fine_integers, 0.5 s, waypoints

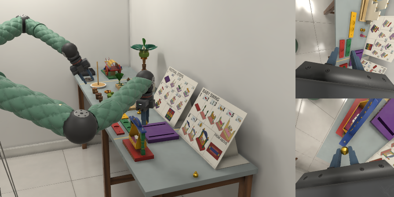R 807 -309 201, 0 0 -100, 71 71 0, 23. L 677 241 274, 47 -3 -88, 86 -21 47, 38. Base. Camera 209 -1742 867, 37 87 -33, 92 -39 0
80729,-30930,20134,12002,29031,60,2298,67689,24100,27350,21536,17305,5086,3804,0,0,0

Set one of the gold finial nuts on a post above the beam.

79895,-29889,18997,11503,29220,31,37,67762,24118,27302,21537,17305,5087,3804,4,-3,-6
